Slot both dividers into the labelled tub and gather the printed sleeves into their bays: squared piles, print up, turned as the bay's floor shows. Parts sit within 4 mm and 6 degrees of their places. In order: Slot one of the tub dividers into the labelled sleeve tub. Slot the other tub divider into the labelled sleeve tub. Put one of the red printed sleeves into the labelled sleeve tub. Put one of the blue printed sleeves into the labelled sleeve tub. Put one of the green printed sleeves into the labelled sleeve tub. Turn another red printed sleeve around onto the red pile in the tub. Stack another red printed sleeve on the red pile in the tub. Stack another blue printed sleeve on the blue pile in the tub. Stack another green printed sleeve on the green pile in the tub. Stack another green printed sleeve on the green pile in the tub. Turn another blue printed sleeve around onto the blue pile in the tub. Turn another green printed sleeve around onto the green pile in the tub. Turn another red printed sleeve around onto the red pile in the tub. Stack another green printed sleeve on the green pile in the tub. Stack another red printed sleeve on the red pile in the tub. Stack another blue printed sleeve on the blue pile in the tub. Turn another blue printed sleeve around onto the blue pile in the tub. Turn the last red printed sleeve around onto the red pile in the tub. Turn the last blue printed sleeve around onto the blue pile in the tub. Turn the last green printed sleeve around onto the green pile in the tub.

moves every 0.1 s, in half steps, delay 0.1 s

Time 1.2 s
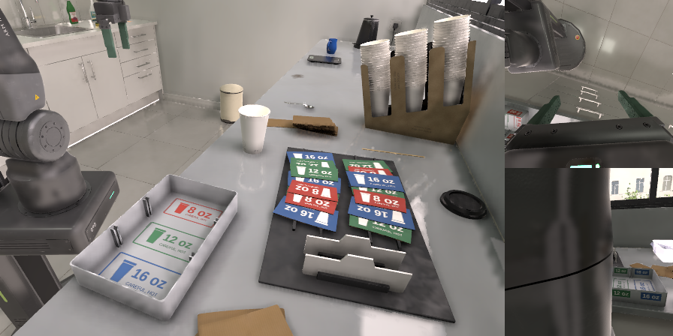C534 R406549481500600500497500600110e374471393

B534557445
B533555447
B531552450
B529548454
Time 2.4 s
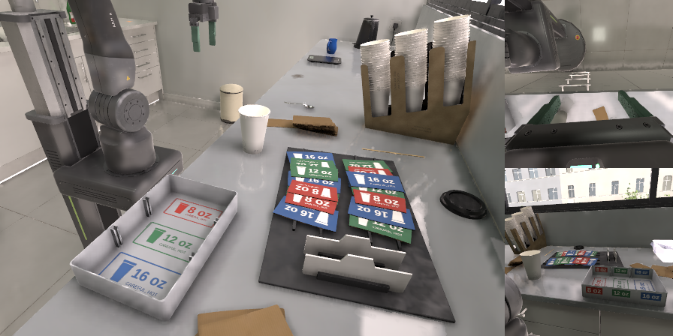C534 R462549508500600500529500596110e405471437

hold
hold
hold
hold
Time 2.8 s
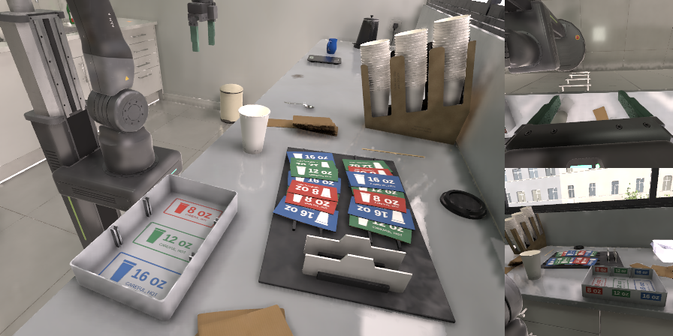C534 R461549508500600500529500596110e405471437

R509502479
R519506457500500500493
R532508431
R542510413500498500487
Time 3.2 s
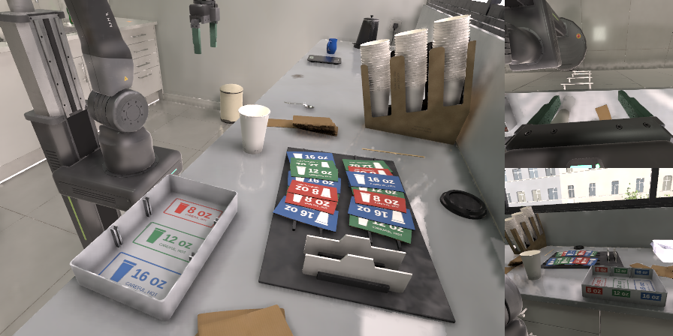C534 R464550502500600500529500596110e404471436

R546512404
R549514401498498499494
R550514399
R548514398498498499495
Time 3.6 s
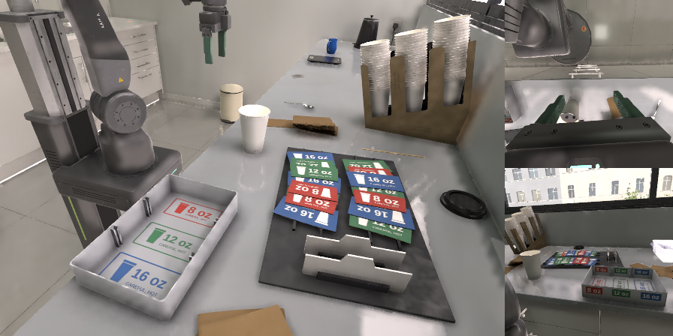C534 R475553481500600500528500596092e398471434

R547514399
R549512401498498499495
R549512401
R550514399498500499495
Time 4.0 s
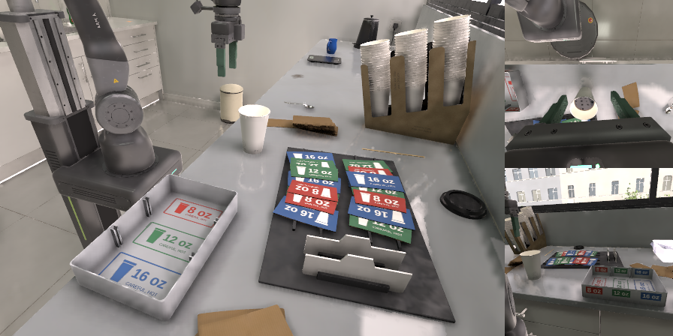C534 R484555462500600500527500596082e398471439

R550514399497498500500
R550514399497498500494
R550514399
R549514401498498499495
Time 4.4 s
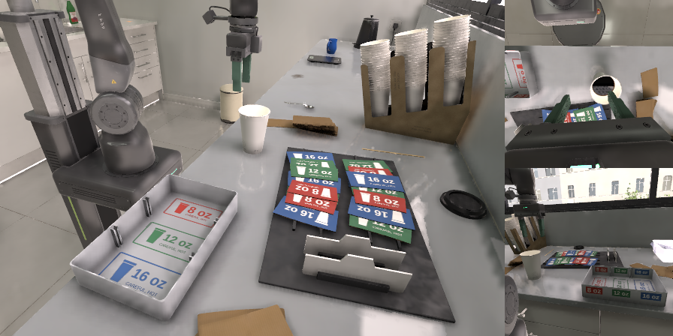C534 R496559437500600500526500597071e407470444

R549512401
R549512401498498499495
R550514399
R550514399498498499495
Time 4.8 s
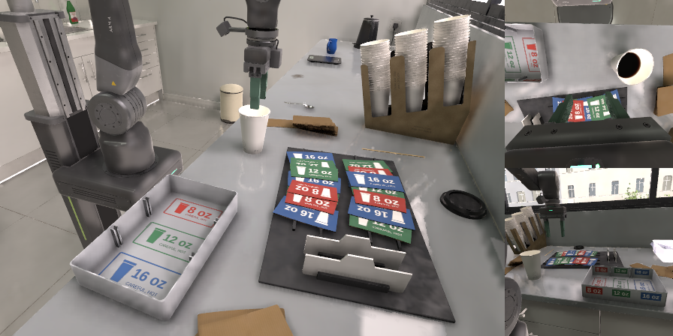C534 R506562415500600500524500597061e422471443

R547514399
R547512399499500502494
R549512401
R549514401498498499495
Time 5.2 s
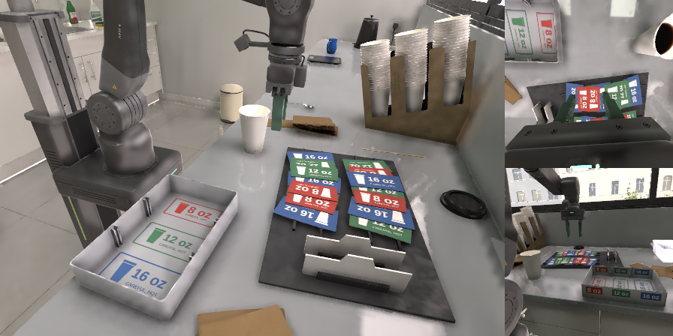C534 R517565393499600500524500597050e438475436

R546514401
R545512403498498499495
R546512404
R546512404498498499495
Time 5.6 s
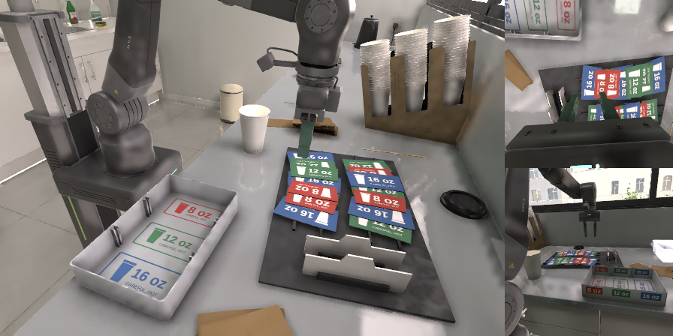C534 R528568371500600500522500597040e454482424

R546514404
R546512404498498499494
R546512404
R545514403500500500496
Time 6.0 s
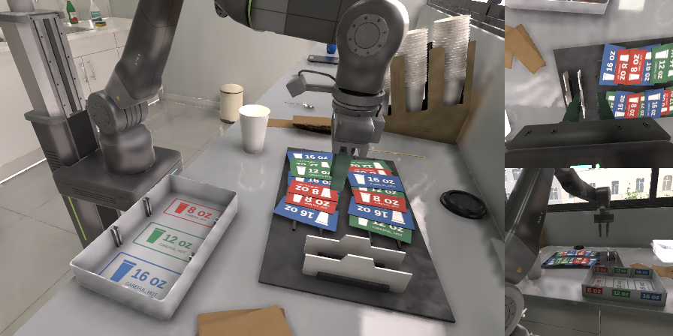C534 R537571352500600500521500598029e467494411

R541518410
R537524422498498499500
R523530452
R508534483
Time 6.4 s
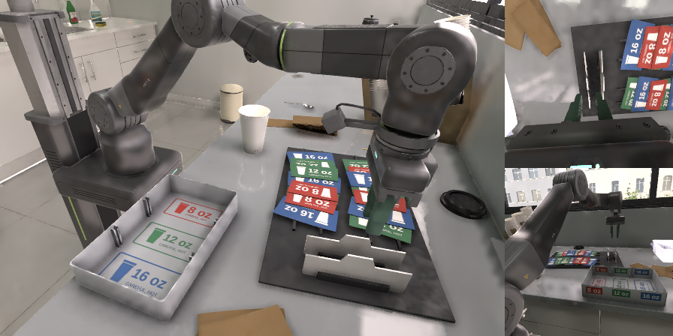C534 R548576331500600500520500598025e480513397

R500520500
hold
hold
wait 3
R499496504
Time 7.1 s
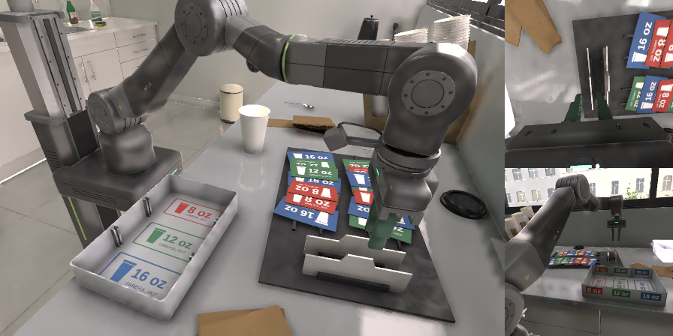C534 R548580330500600500520500598025e482516395

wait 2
R497498503
hold
R497500503
R496518505
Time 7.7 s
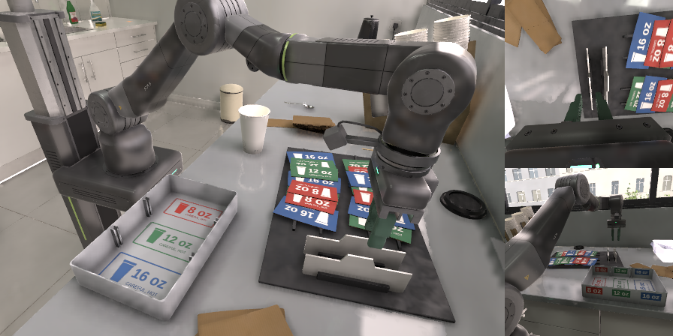C534 R548580330500600500520500598025e482516395

R493536505
R492550507
R494554508
R495550506
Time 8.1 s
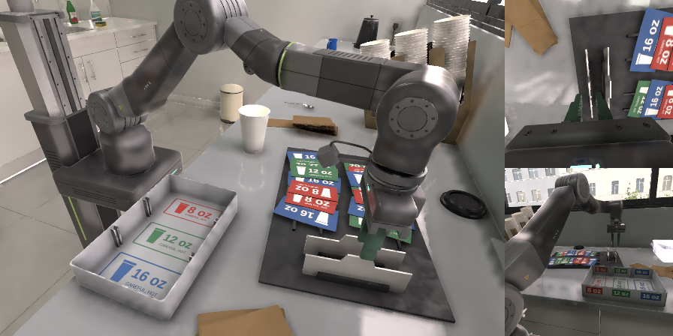C534 R547589331500600500520500598025e481515395

R496542505
R497534503
R499530502
R499518502
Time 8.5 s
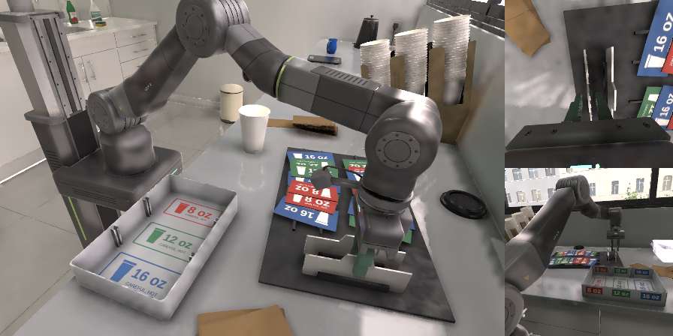C534 R547597331500600500520500598025e482517395

hold
hold
R497496503500500500495
hold
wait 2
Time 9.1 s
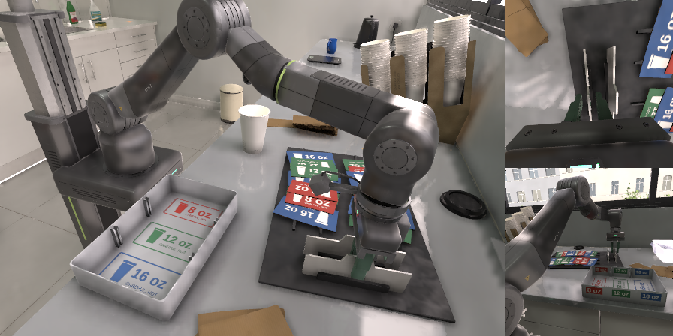C534 R547600331500600500520500598025e483517394

R499498502500500500495
hold
R499500502500500500495
hold
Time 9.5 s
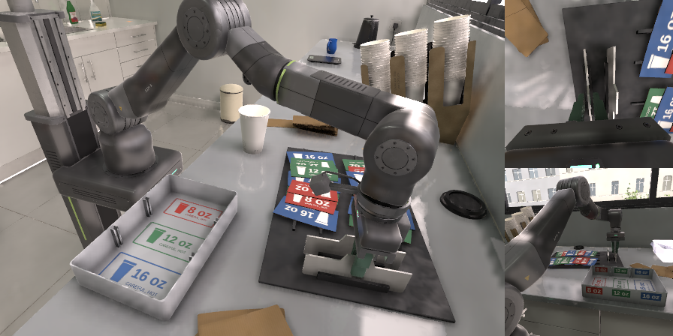C534 R547600331500600500520500598015e483517394

R497498503500500500497
hold
R499498502500500500497
R500498503
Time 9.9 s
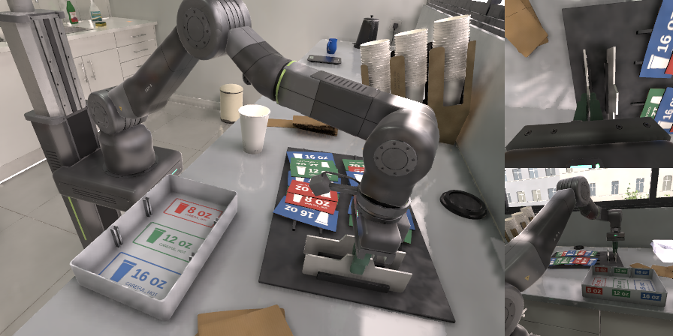C534 R547600331500600500520500598004e483517394

R499496502
R499484502
R497470503
R495452503498502499505
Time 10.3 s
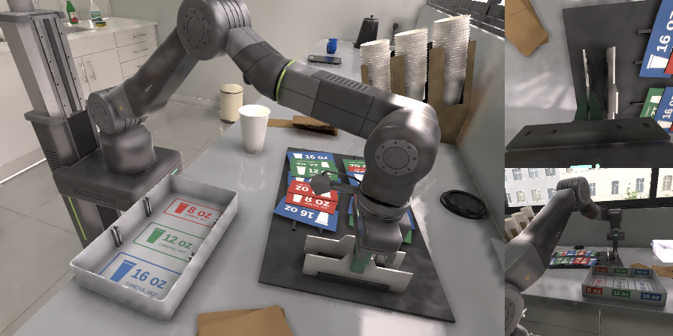C534 R547599331500600500520500598002e483517394

R485438503
R457434506500504500500
R426442512
R406462515500504500500
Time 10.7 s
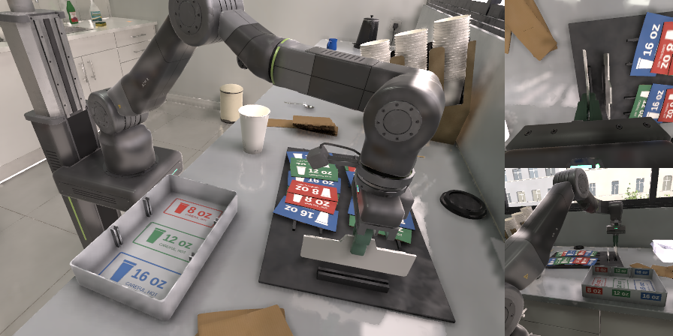C534 R544589332500600500521500598002e478510397

R398484516500506500500
R395494516502506501500
R395494516500504503500
R393494515499504502500
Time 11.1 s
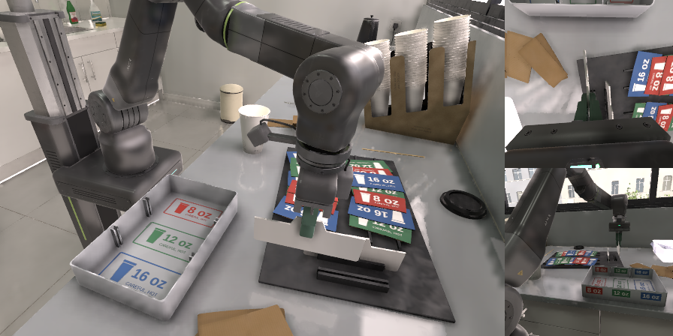C534 R524582334501600500525500597003e463495401

R395496516500506500500
R394496517500506500500
R395496516
R395494516499504502500
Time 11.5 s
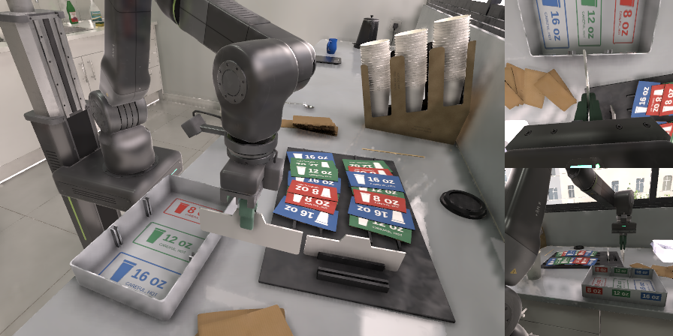C534 R500582337501600500529500596003e448485407

R395494516502506501500
R395494516502506501500
R396496514
R408502513499504502500
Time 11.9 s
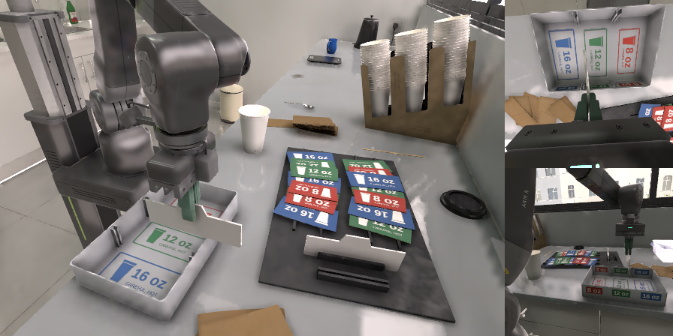C534 R474581340500600500533499594003e435479412

R426510512
R454520509500502500500
R478526505
R493518502
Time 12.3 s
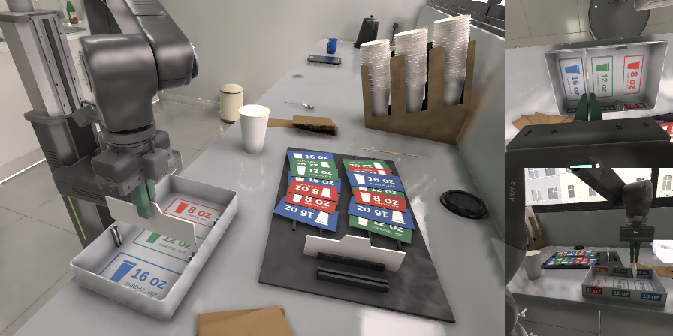C534 R458583342501600500535500594003e428476416

R499504502
hold
hold
R502500501
R502504501
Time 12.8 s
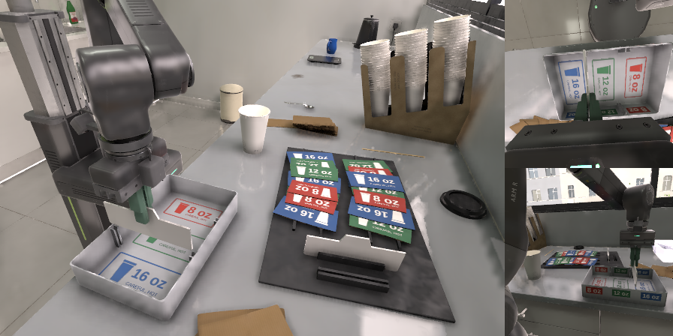C534 R457586343500600500535500594003e429476415

R502508501
R502510501
R502510501
R500510503
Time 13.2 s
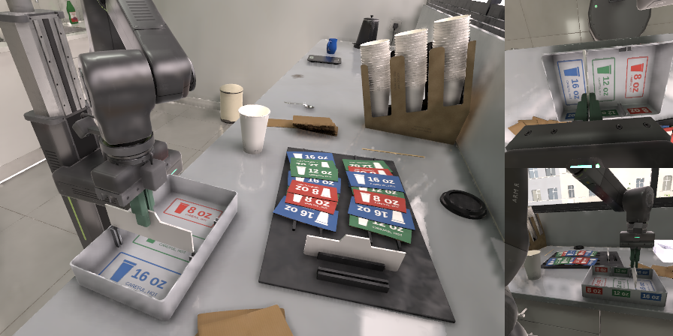C534 R458587342500600500535500594003e429477414

R497510503
R499510502
R499510502
R500510503
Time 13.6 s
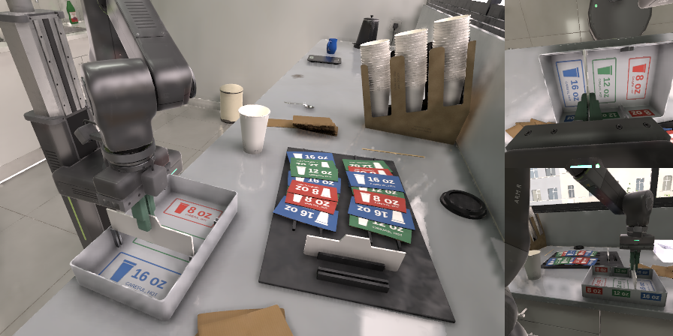C534 R458590342500600500535500594003e430477413

R500508503
R499508502
R499510502
R500510503
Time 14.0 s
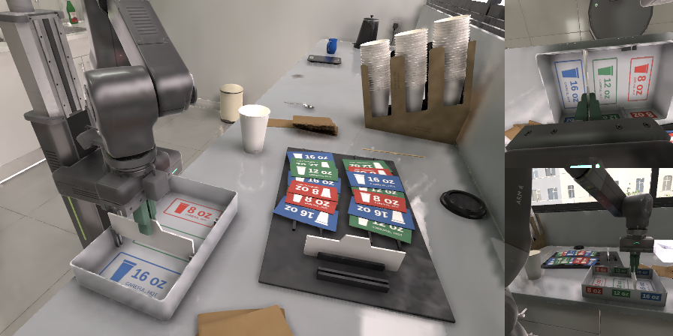C534 R458592342500600500535500594003e431478411

R500510503
R499510502
R499510502
R500510503
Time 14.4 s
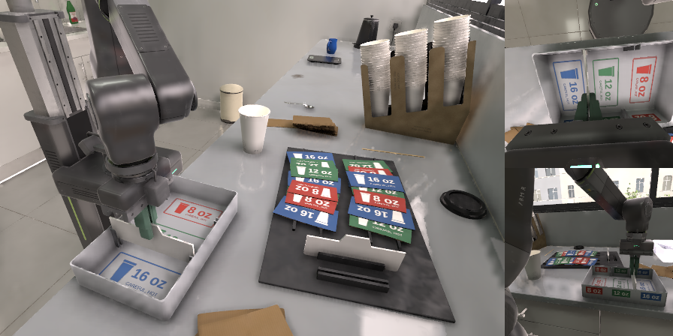C534 R458595342500600500535500594003e432479410

R500510503
R499510502
R499510502
R499508502
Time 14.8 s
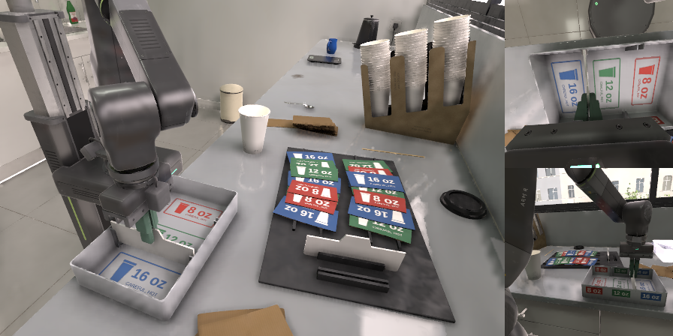C534 R458597342500600500535500594003e433479409

R500508503
R500510503
R500508503499500502517
R499502502
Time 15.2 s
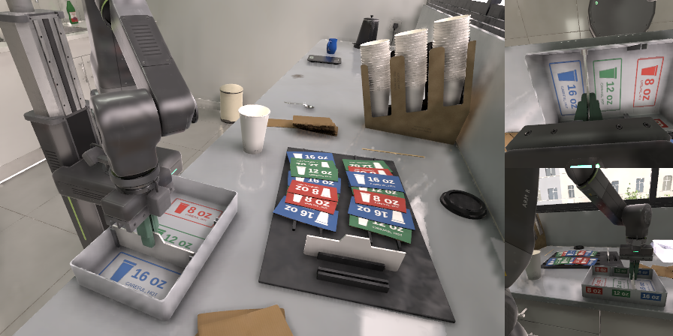C534 R458600342500600500535500594003e433480408

hold
hold
hold
hold
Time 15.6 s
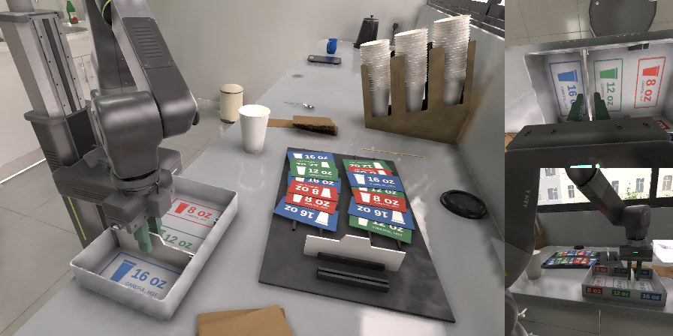C534 R458600342500600500535500594020e434480407

hold
hold
R500468503
R505436504
R529430503500498500500
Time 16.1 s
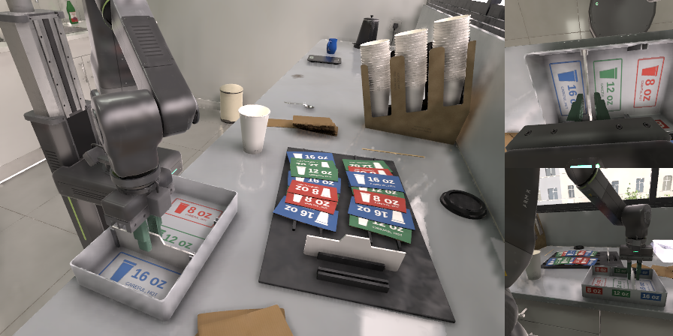C534 R458598342499600500535500594020e433479409

R558442501501496498500
R587466500500494500500
R603486503500494500503
R610496503500496500500
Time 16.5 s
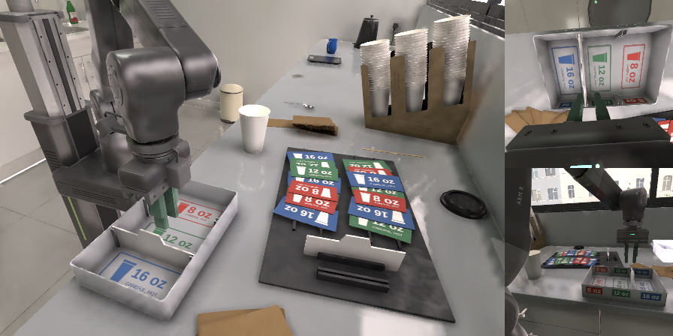C534 R467586342500600500533500594020e434478413

R608498502500496500500
R607498501500494497500
R607496501500494497500
R607494501500496500500
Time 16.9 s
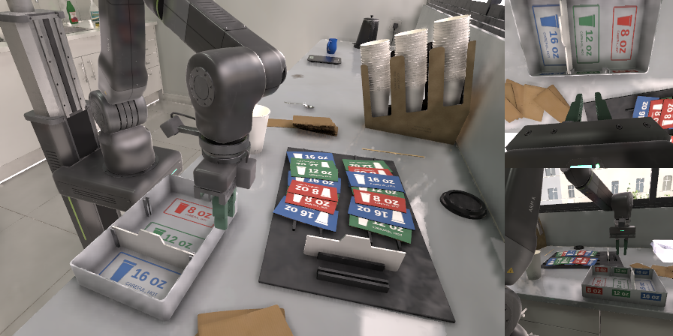C534 R494585342500600500529500596023e446483409

R608496502500496500500
R608496502500496497500
R606496503500494497503
R606496503
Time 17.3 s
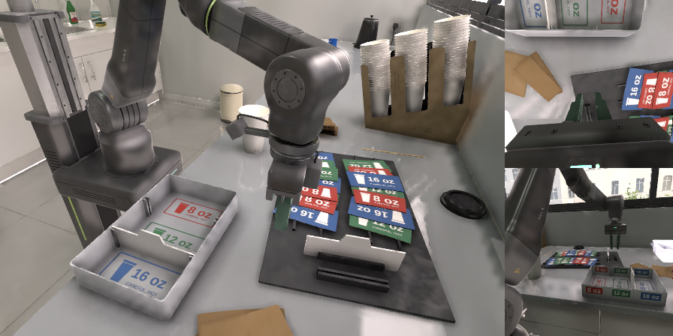C534 R518584342500600500526500597023e460491406

R606498503500496500500
R600502500498494499500
R587510500
R553522501
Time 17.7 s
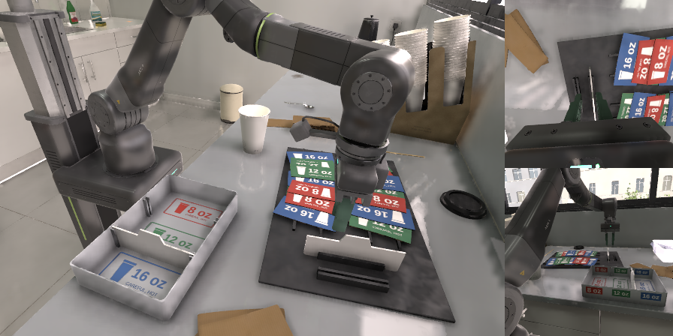C534 R541585342499600500522500598026e475503403

R522532502
R502520501
hold
R499498502
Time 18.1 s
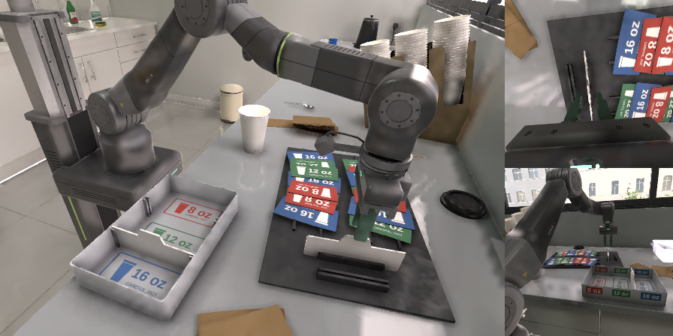C534 R549590342500600500522500598026e481510402

hold
R499500502500498500500
R499510502
R499524502
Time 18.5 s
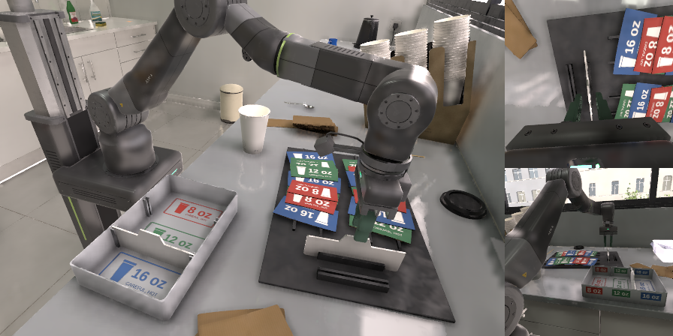C534 R549590342500600500521500598026e481510402

R499530502
R499530502
R499528502
R499524502
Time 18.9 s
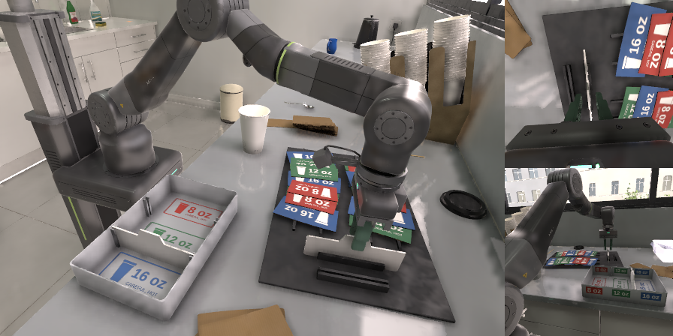C534 R549595342500600500521500598026e482511401

R499514502
hold
hold
R499498502500500500495
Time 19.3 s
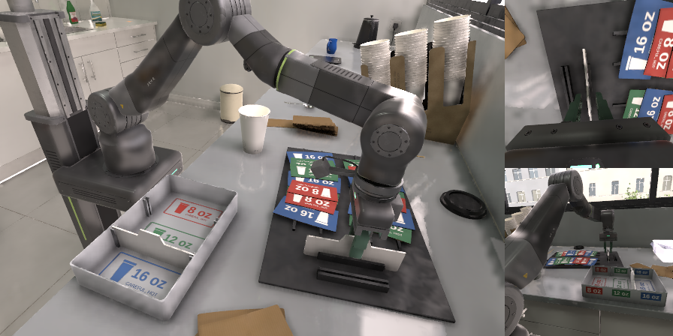C534 R549600342500600500521500598026e483513401

hold
hold
hold
R497496503500500500495
hold
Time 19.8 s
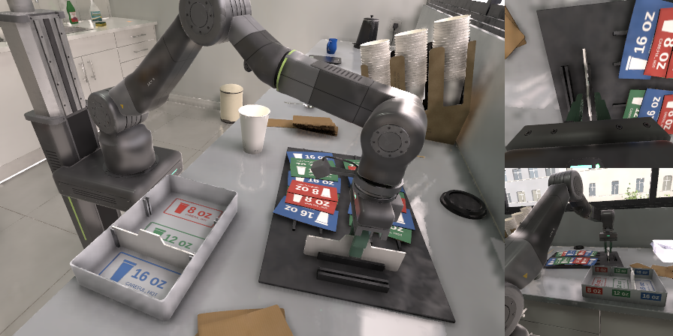C534 R549600342500600500521500598015e483513401

R499498502500500500495
hold
R499498502500500500497
hold
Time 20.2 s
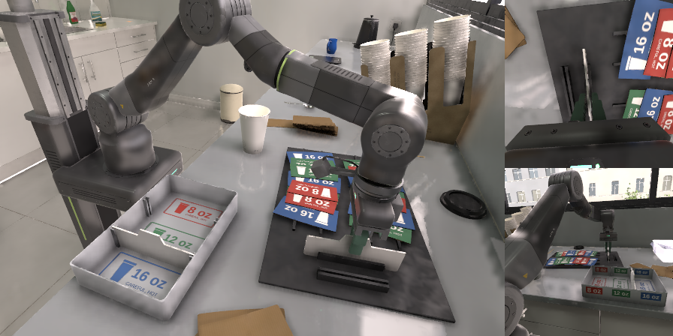C534 R549600342500600500521500598005e483513401

R499498502500500500497
hold
R499496502
R499486502
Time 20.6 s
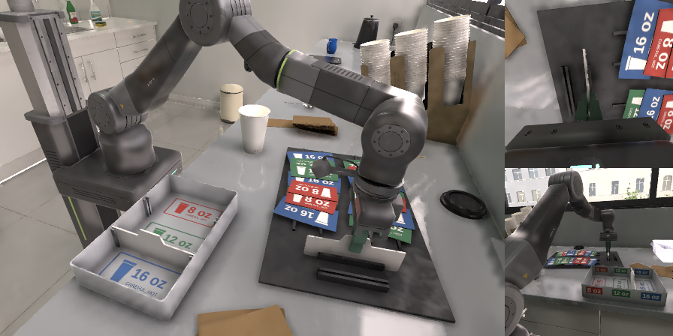C534 R549600342500600500521500598002e483513401

R497472503
R495454503500500500505
R486442504500502500500
R461438510500504500500
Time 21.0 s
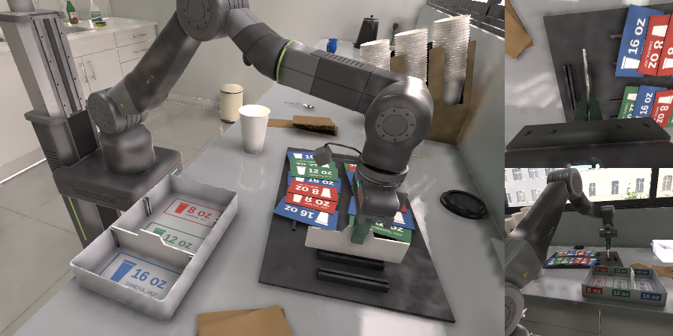C534 R549594342500600500521500598002e481511401

R435440517500504500500
R414458524500504500500
R405480529500504500500
R402492529500506500500
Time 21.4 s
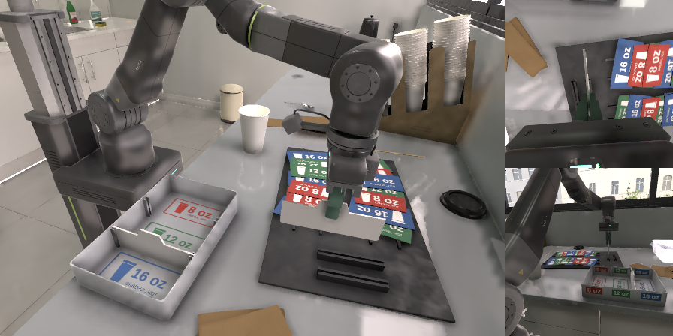C534 R534583346500600500524500597003e470498406

R399494527
R399496527502504501500
R401496528502506501500
R401496528499506502500
